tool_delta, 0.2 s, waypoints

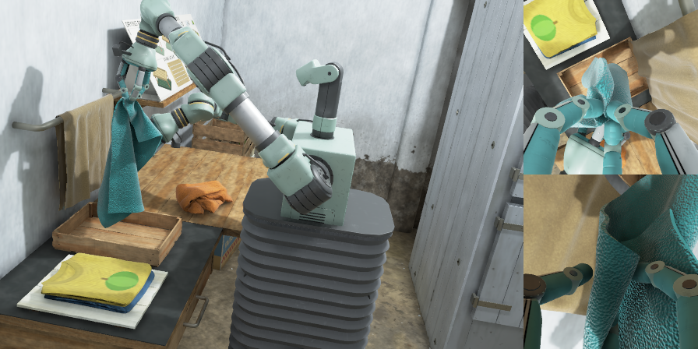R -339 467 1388, -82 51 -26, 24 -10 -96, 43, tips 0 -29 147, 26 15 147, -26 15 147. L -334 313 1333, -26 96 -12, -96 -26 7, 6, tips 0 4 146, 10 -11 146, -14 -6 143. Base. Camera 1593, 4 35 94, 99 -11 0

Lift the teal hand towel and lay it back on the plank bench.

R500500500500500500490t500505500i495497500m505498500 L500500500500500500516t500475482i471522475m527512482 B500500500
